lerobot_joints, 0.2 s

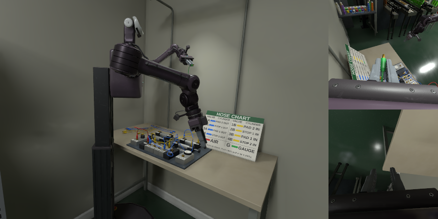R joints 101 94 -116 122 -64 -27 -38, 407 -433 1076, 33 -19 -92, 50 87 0, 30. L joints 107 64 -70 89 -74 47 -116, 524 200 1482, 21 -84 -50, -97 -24 0, 11. Torso joints 914. Base. Camera 113 -1111 1339, 15 97 -16, 99 -15 4
{"right_j1.pos": 100.7, "right_j2.pos": 94.2, "right_j3.pos": -115.5, "right_j4.pos": 121.6, "right_j5.pos": -63.7, "right_j6.pos": -27.1, "right_j7.pos": -37.6, "right_grip.pos": 27, "left_j1.pos": 107.2, "left_j2.pos": 64.2, "left_j3.pos": -69.5, "left_j4.pos": 88.8, "left_j5.pos": -74.3, "left_j6.pos": 47.3, "left_j7.pos": -115.8, "left_grip.pos": 10, "t1.pos": 913.6, "forward.pos": 0.0, "left.pos": 0.0, "turn_left.pos": 0.0}

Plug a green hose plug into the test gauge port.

{"right_j1.pos": 100.7, "right_j2.pos": 94.2, "right_j3.pos": -115.5, "right_j4.pos": 121.6, "right_j5.pos": -63.7, "right_j6.pos": -27.1, "right_j7.pos": -37.6, "right_grip.pos": 27, "left_j1.pos": 107.2, "left_j2.pos": 64.2, "left_j3.pos": -69.5, "left_j4.pos": 88.8, "left_j5.pos": -74.3, "left_j6.pos": 47.3, "left_j7.pos": -115.8, "left_grip.pos": 0, "t1.pos": 913.6, "forward.pos": 0.1, "left.pos": -0.1, "turn_left.pos": 0.0}
